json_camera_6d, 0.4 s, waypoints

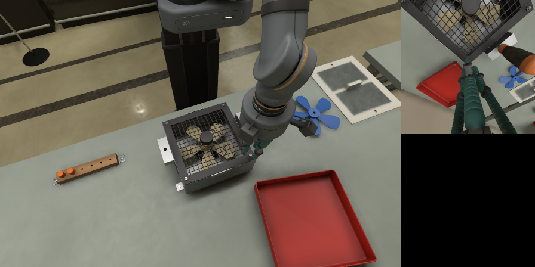R 139 41 606, 4 50 86, -33 -81 48, 19. Base. Camera 687, -4 -50 -86
{"arm": {"position": [0.139, 0.041, 0.606], "rotation": [-0.942, 0.308, -0.132, -0.332, -0.809, 0.484], "gripper": 0.019}, "base": [0.000, 0.000, 0.000]}

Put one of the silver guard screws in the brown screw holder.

{"arm": {"position": [0.140, 0.058, 0.638], "rotation": [-0.942, 0.308, -0.132, -0.332, -0.810, 0.484], "gripper": 0.019}, "base": [0.000, 0.000, 0.000]}
